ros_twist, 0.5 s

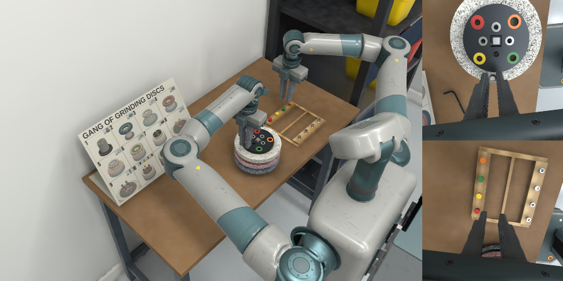R 533 -456 148, 0 0 -100, -100 7 0, 22. L 515 -167 141, 0 0 -100, -100 -6 0, 14. Base. Camera -75 694 1275, 45 -51 -73, -77 -64 -2

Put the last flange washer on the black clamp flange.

right_twist: {linear: {x: 0.000, y: 0.001, z: 0.000}, angular: {x: 0.00, y: 0.00, z: 0.00}}
right_gripper: {position: 0.022}
left_twist: {linear: {x: -0.015, y: -0.050, z: -0.016}, angular: {x: 0.00, y: 0.00, z: -0.17}}
left_gripper: {position: 0.000}
cmd_vel: {linear: {x: 0.000, y: 0.000}, angular: {z: 0.000}}
